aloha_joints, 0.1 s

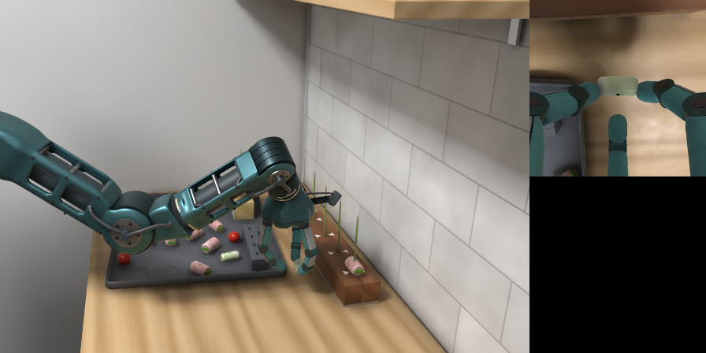R joints 15 48 76 40 -101 122, 633 -72 62, 8 0 -100, -53 -85 -4, 34, tips 0 -28 152, 25 14 153, -17 10 150. Torso joints 603. Base. Camera 355 -980 587, 22 91 -35, 97 -24 1
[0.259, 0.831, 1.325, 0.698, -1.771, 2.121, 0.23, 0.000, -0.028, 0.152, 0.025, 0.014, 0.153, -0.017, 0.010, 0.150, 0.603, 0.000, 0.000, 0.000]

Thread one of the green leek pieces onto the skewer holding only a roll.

[0.259, 0.832, 1.324, 0.698, -1.774, 2.129, 0.13, 0.000, -0.021, 0.150, 0.016, 0.009, 0.150, -0.017, 0.009, 0.150, 0.603, 0.000, 0.000, 0.000]
